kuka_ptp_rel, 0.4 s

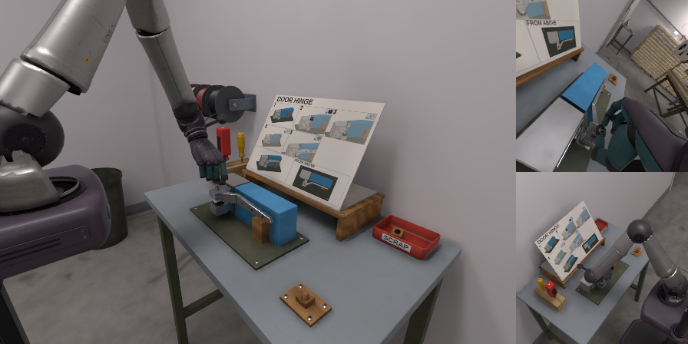R joints -11 38 20 109 -50 66 154, 441 78 117, 2 0 -100, 1 -100 0, 9, tips 18 30 106, 18 63 107, 6 45 64, -10 42 58, -22 41 53. Torso joints 775. Base. Camera 116 -547 416, 57 74 -35, 79 -61 -1

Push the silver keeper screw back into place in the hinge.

PTP_REL {A1 -0.10, A2 0.30, A3 -0.14, A4 0.14, A5 -0.21, A6 -0.32, A7 0.34}
GRIP(4.3)
